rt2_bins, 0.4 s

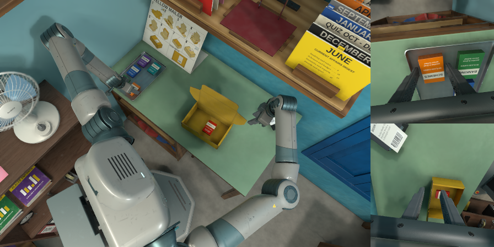R 680 64 255, -11 24 -97, -91 -41 0, 40. L 264 651 23, 32 13 -94, -38 93 0, 68. Base. Camera 166 -136 1369, 18 30 -94, 86 -52 0

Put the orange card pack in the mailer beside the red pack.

0 128 128 128 128 128 128 176 129 127 130 127 128 128 167 128 128 128
